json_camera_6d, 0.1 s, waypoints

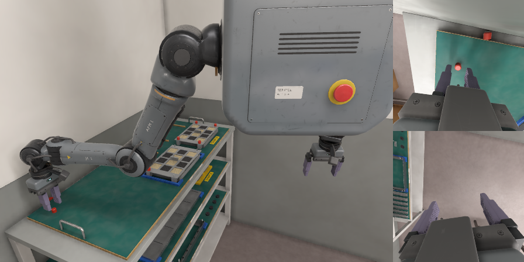R 466 153 976, 4 81 59, 100 0 -6, 94. L -517 259 926, 3 91 42, 41 -39 83, 32. Base. Camera 656, -3 -91 -41
{"right": {"position": [0.466, 0.153, 0.976], "rotation": [0.052, -0.587, 0.808, 0.998, 0.000, -0.065], "gripper": 0.094}, "left": {"position": [-0.517, 0.259, 0.926], "rotation": [-0.912, -0.150, 0.382, 0.409, -0.389, 0.825], "gripper": 0.032}, "base": [0.000, 0.000, 0.000]}

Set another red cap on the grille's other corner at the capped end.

{"right": {"position": [0.465, 0.152, 0.976], "rotation": [0.052, -0.587, 0.808, 0.998, 0.000, -0.065], "gripper": 0.094}, "left": {"position": [-0.517, 0.268, 0.930], "rotation": [-0.911, -0.152, 0.385, 0.413, -0.386, 0.825], "gripper": 0.032}, "base": [0.000, 0.000, 0.000]}
